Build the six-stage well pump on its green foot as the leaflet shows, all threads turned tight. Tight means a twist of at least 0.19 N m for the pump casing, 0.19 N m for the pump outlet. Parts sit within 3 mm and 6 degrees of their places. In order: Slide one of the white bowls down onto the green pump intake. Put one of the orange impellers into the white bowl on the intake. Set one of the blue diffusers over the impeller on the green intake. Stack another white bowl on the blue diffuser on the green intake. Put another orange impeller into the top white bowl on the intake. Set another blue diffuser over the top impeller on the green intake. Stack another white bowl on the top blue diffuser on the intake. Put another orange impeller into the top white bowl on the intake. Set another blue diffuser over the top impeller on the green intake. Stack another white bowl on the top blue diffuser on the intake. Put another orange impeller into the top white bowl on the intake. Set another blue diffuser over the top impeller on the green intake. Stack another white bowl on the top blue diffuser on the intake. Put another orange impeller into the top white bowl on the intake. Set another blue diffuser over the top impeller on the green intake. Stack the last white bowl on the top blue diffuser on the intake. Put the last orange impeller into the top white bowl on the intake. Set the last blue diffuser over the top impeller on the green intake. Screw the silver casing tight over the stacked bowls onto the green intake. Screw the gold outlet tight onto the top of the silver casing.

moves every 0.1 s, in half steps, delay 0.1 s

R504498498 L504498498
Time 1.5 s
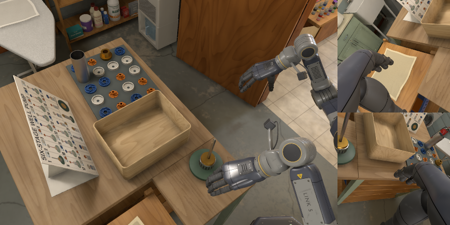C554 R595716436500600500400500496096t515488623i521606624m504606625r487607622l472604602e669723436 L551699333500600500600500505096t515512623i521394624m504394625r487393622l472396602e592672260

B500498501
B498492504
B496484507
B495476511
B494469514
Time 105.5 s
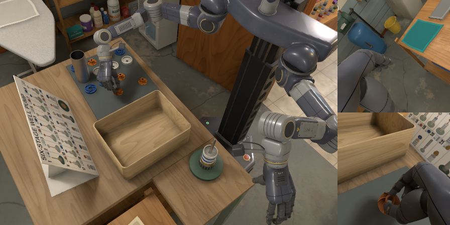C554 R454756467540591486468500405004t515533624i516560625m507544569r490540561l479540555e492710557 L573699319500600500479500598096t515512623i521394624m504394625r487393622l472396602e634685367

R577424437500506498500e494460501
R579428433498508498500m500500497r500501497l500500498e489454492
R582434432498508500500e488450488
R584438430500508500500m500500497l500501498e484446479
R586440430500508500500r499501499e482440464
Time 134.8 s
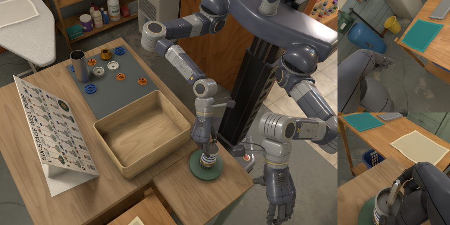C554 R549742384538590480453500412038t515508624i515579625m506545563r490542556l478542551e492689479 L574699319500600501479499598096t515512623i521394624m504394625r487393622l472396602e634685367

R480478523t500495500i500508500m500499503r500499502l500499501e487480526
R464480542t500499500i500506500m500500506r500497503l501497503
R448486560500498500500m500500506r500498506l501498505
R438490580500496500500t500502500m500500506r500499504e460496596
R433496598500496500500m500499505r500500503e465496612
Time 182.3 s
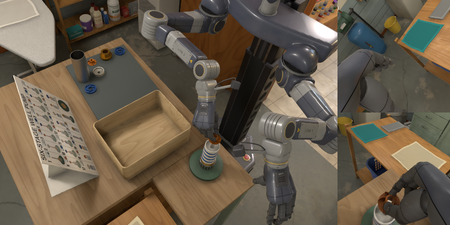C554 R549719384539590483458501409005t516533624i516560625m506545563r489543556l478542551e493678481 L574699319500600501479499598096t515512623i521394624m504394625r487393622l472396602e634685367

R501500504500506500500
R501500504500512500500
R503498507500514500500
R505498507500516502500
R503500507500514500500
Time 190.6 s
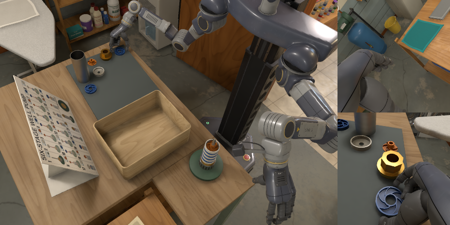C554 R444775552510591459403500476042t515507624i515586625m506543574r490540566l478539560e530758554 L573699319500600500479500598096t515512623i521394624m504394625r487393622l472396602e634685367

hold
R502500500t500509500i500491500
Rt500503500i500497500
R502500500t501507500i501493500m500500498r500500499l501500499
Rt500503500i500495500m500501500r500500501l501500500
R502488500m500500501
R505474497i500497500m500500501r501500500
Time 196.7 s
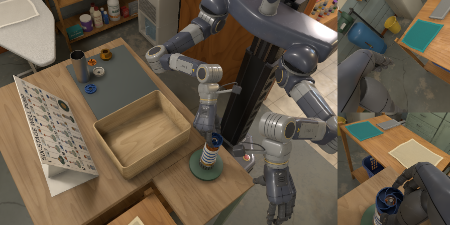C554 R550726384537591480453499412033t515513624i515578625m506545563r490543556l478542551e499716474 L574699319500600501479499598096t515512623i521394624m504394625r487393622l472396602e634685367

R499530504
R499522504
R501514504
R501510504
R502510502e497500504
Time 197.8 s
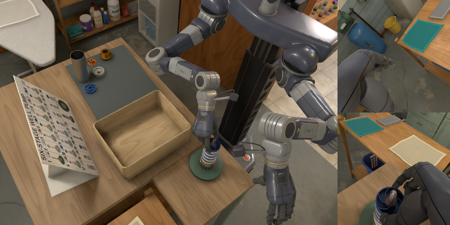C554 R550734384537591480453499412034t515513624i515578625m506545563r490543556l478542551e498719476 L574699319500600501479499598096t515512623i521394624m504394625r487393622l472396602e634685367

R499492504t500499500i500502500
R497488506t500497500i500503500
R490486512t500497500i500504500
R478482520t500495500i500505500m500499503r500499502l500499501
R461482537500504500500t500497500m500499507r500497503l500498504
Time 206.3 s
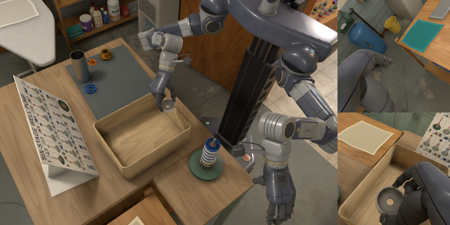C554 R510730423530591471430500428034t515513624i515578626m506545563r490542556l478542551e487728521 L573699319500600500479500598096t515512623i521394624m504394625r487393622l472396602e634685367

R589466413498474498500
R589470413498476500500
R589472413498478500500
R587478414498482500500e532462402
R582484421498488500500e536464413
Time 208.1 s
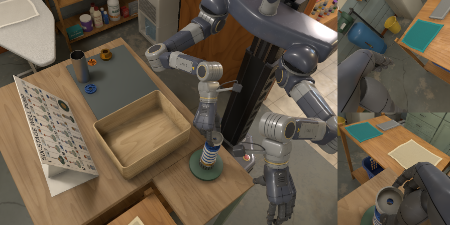C554 R549722384537591480453500412034t515513624i515578626m506545563r490542556l478542551e498711472 L574699319500600501479499598096t515512623i521394624m504394625r487393622l472396602e634685367

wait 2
R501498506
R503500507
R501506504
R501510504
R499514504
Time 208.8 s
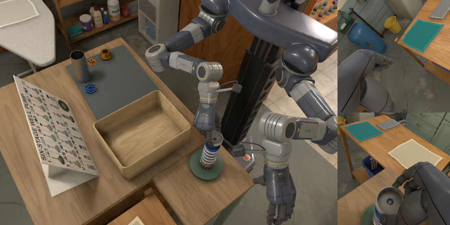C554 R550723384537591480453500412034t515513624i515578626m506545563r490542556l478542551e498712473 L574699319500600501479499598096t515512623i521394624m504394625r487393622l472396602e634685367

R499518504
R501526504
R502532502
R500526502
R499518504
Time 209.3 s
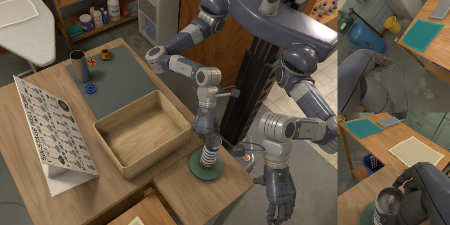C554 R550730384537591480453500412034t515513624i515578626m506545563r490542556l478542551e498717474 L574699319500600501479499598096t515512623i521394624m504394625r487393622l472396602e634685367

R499508504
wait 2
Rt501506499i501494499
R502496502t501500500i500499500
R499492504t500499500i500502500
R497490506t500498500i500503500
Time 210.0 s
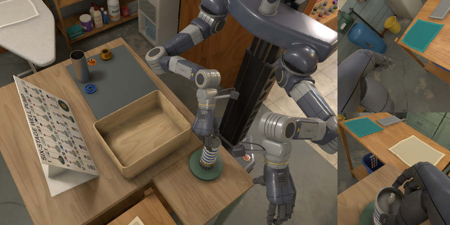C554 R550731384537591480453500412036t516512624i515579626m506545563r490542556l478542551e498717475 L574699319500600501479499598096t515512623i521394624m504394625r487393622l472396602e634685367

R488486512t499497500i500504500e490490508
R478480520t500494500i500506500m500499503r500499502l500499501
R460484539500502500500t500497500m500499506r500499504l500500503
R443490557500504500500l500499504
R427500576500506500500m500500506r500499506l501497504e463522579
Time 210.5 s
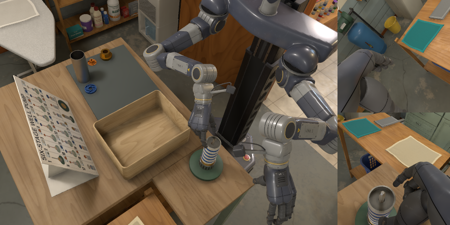C554 R543728390537591480452500412043t515507624i515586626m506544567r490541559l478541553e493718483 L574699319500600501479499598096t515512623i521394624m504394625r487393622l472396602e634685367

R419508589500508500500m500500506l501498505e464528597
R413514596500512500500r500500505e472534609
R413516596500514498500r500500502e483536613
R415518596500516498500r500500502l500500501e495538613
R415520596500516500500e508538611
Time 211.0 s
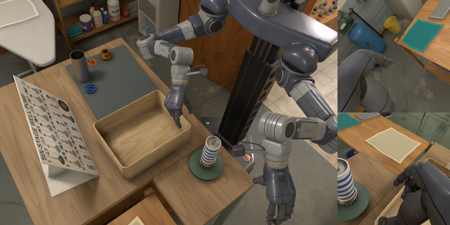C554 R519731414535590475443500418043t515507624i515586626m506544574r490540565l478539559e487727513 L574699319500600501479499598096t515512623i521394624m504394625r487393622l472396602e634685367

R413520596502516500500e517536609
R413520596502516500500e528536605
R413522596500516500500e539536599
R413522596500516500500m500499501e546534590
R415522596502516500500e550528580
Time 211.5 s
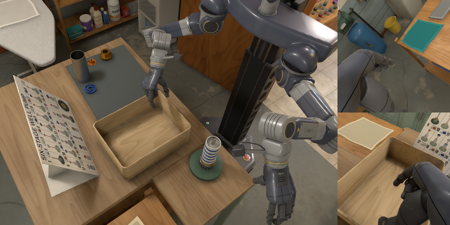C554 R495737440531590470431500428043t515507624i515586626m506544574r490540566l478539559e496738541 L574699319500600501479499598096t515512623i521394624m504394625r487393622l472396602e634685367

R415522596502518500500e550524568
R415522596500518500500e550520558
R415522596500516500500e546516549
R416522594502516500500e538510537
R416522594502516500500e533506530
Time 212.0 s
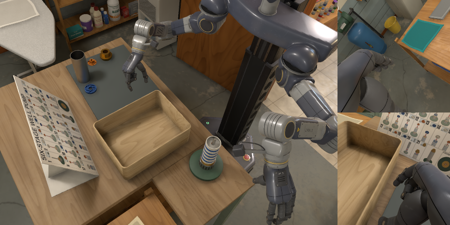C554 R471743466526590466420500440043t515507624i515586626m506543575r490540566l478539559e510743557 L574699319500600501479499598096t515512623i521394624m504394625r487393622l472396602e634685367

R416520594500516502500e527502527
R416520594500518502500e520498522
R415522596500518500500e511494518
R415522596500516500500e503490515
R416522594500516500500e496486511
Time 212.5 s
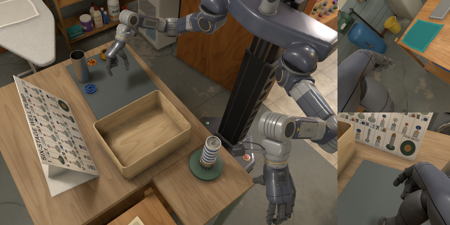C554 R449749489521590462412500452043t515507624i515586626m506543575r490540566l478539559e515743562 L573699319500600500479500598096t515512623i521394624m504394625r487393622l472396602e634685367

R416522592502518500500e490482508
R416524594502516502500e483480505
R418524593502514502500e477476502
R421524587500512502500e470472497
R426522582500510500500e465466493
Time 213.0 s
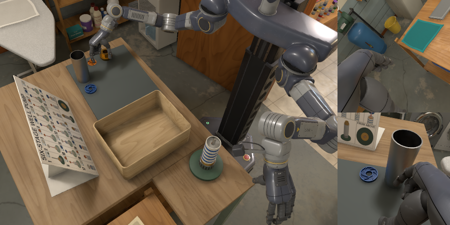C554 R423756518515590460406500466043t515507624i515586626m506543575r490540566l478539559e510736564 L573699319500600500479500598096t515512623i521394624m504394625r487393622l472396602e634685367

R439520566e465466490
R454516549502504502500
R472512531
R487506518
R496502509
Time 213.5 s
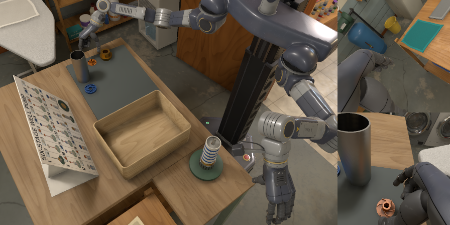C554 R409761532513590459405500470043t515507624i515586626m506543575r490540566l478539559e503730562 L573699319500600500479500598096t515512623i521394624m504394625r487393622l472396602e634685367

R500500502
hold
hold
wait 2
R504498499
R507498497
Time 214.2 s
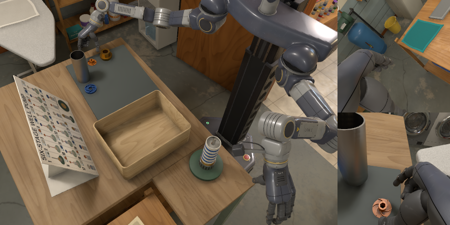C554 R409762533513590459405500470043t515507624i515586626m506543575r490540566l478539559e503730562 L573699319500600500479500598096t515512623i521394624m504394625r487393622l472396602e634685367

hold
hold
hold
R503506496t500508500i500493500
R503514492t500512500i500489500
R504518491t500511500i500489500
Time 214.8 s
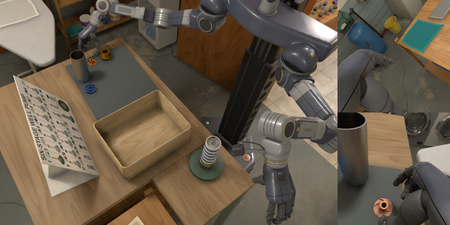C554 R409763532513590459404500470037t515511624i515582626m506543575r490540566l478539559e504731561 L573699319500600500479500598096t515512623i521394624m504394625r487393622l472396602e634685367

R504518491t500510500i500488500
R505522495t500509500i500494500
R505522497i500494500
R502522498t500501499i501494499m500500499r500500499
R502522500t500501500i500497500m500501500r501500500
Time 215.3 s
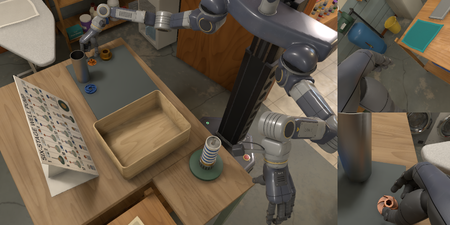C554 R410769530513590459405500470016t515525624i515569626m506543574r490540566l478539559e504734560 L573699319500600500479500598096t515512623i521394624m504394625r487393622l472396602e634685367

R502518500t500502499i500496499r500500499
R502512500t500507499i500494498m500500498r500500498l501500499
R502506500t500501500i500501500m499500500r499500500l501500501
Rm500500501r500500501
Rl500500501
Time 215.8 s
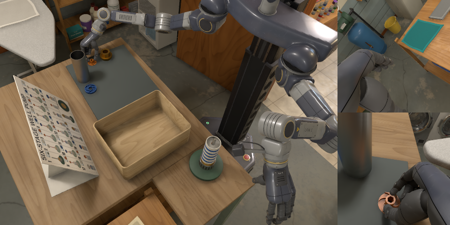C554 R410773530513590459405500470011t515528624i515565625m506544573r490540565l479539559e505735559 L573699319500600500479500598096t515512623i521394624m504394625r487393622l472396602e634685367

hold
Rt500503500i500496500
R502500500t500510500i501490500
Rt500504499i500496499m500500499r500500499l500500499
R504500501t500501500i500498500r499500500l501500500
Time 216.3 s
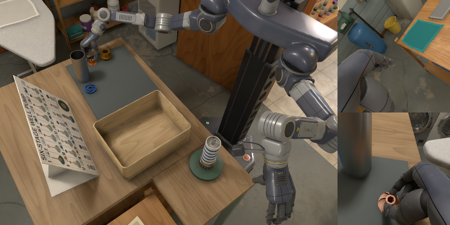C554 R410773530513590459405500470006t515532624i516561626m507544574r490540566l479539560e505735559 L573699319500600500479500598096t515512623i521394624m504394625r487393622l472396602e634685367

R504498501t500501499i500496499r500500499
R507488497t501506499i501492498m500500498r500500498l500500499
R512476490t501511497i502488496m500500497r500500497l500500497
R527466474500498500500i502490497m500500497r500500497l501500497e514502515
R545458455500496498500m500500497r500500497l501501497
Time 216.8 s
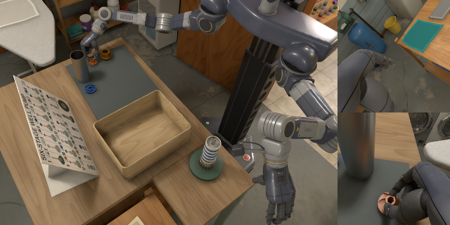C554 R413769527513591459405500470005t515532624i516559625m507544571r490540563l479539557e507736561 L573699320500600500479500598096t515512623i521394624m504394625r487393622l472396602e634685367

R565452437500494500500i501491497m500500497r500500497
R578450421500492500500m500500497r500500497l500500498
R585452412498490500500m500500497r500500497l500500498e527522507
R588454408498488500500e520516504
R590456409500486498500m500500497r500501498l500501498e511514496
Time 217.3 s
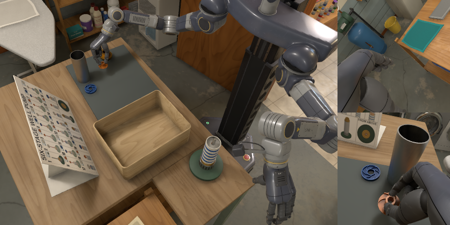C554 R431758508515591460407500464005t515532624i516559625m507544567r490540559l479540554e514741563 L573699319500600501479500598096t515512623i521394624m504394625r487393622l472396602e634685367

R590458409500486498500e501510492
R588460408498486500500m500500497r500501498l500501498e496506489
R590462407498486500500e488502486
R590462407500486500500e479496482
R590464409500484498500m500501499r500502499l500501499e469492478
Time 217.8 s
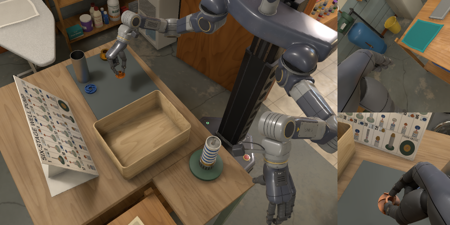C554 R458746480520591463413500451005t515532624i516559625m507544563r490541557l478541551e514744560 L573699319500600500479500598096t515512623i521394624m504394625r487393622l472396602e634685367

R588464408498484498500e460486472
R588464408498486500500e454482465
R590464409500486500500e447476456
R590464409500486500500e441470442
R590464409500486500500e437466432
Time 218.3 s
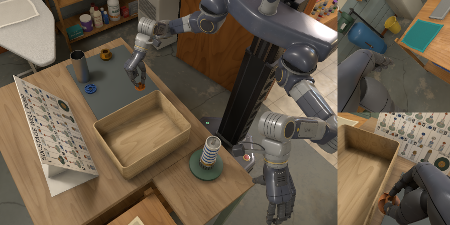C554 R482736454525591467420500440005t515532624i516559625m507545563r490543556l478542551e500738549 L573699319500600500479500598096t515512623i521394624m504394625r487393622l472396602e634685367

R590464409498486500500e440460420
R588464408498486500500e444456408
R590464409498486498500e452454396
R590466409498486498500e464452386
R590466409500486500500e475452380
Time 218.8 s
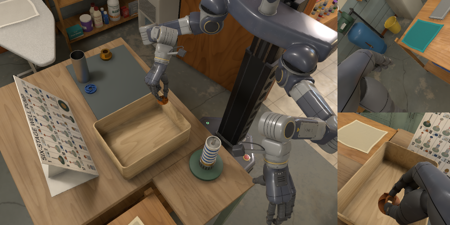C554 R505727431530590470428501431005t515532624i516559625m507545563r490543556l478542551e488728529 L573699319500600500479500598096t515512623i521394624m504394625r487393622l472396602e634685367

R590468409500486500500e488450378
R590470407498488500500e502452380
R592472407498488500500e515456383
R592474409498488500500e529460387
R587480412498490500500e540464395
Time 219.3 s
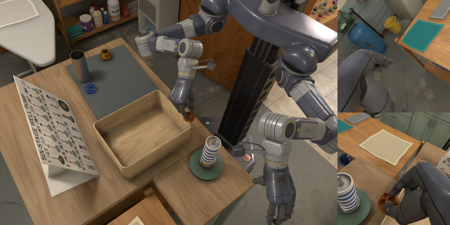C554 R532719402534590474438501422005t515532624i516559625m507545563r490543556l478542551e488712490 L574699319500600501479500598096t515512623i521394624m504394625r487393622l472396602e634685367

R582486419498494500500e546470407
R567494433498496500500e542482428
R552502451e534488449
R532506471
R517506487
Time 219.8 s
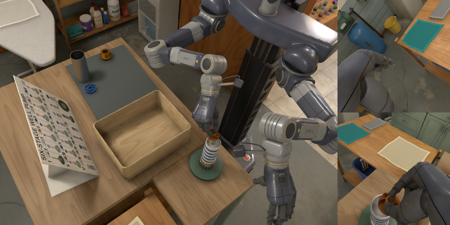C554 R549718385535590475441501419005t515532624i516559625m507545563r490543556l478542551e498706472 L574699319500600501479499598096t515512623i521394624m504394625r487393622l472396602e634685367

R507504495
hold
hold
hold
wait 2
R497498508
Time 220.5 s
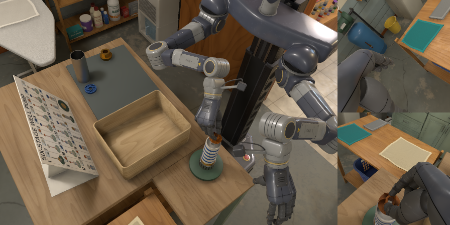C554 R550718384535590475441500419005t515532624i516559625m507545563r490543556l478542551e499706471 L574699319500600501479499598096t515512623i521394624m504394625r487393622l472396602e634685367

hold
hold
hold
R500500502500508502500
R500502500500514502500
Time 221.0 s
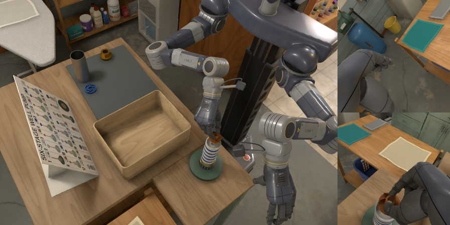C554 R549719385534590474439500421005t515532624i516559625m507545563r490543556l478542551e499706471 L574699319500600501479499598096t515512623i521394624m504394625r487393622l472396602e634685367

R502506500500510500500
R502510502
R499512504
R499510504
R499512504
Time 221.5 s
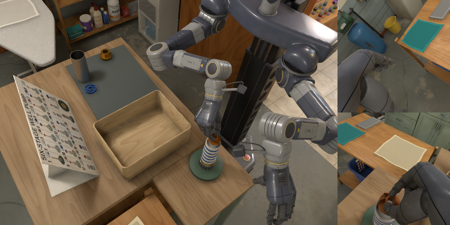C554 R549721384533590473435500424005t515532624i516559625m507545563r490543556l478542551e499708470 L574699319500600501479499598096t515512623i521394624m504394625r487393622l472396602e634685367

R502518502
R502524502
R500528502
R499524504
R499518504t502511497
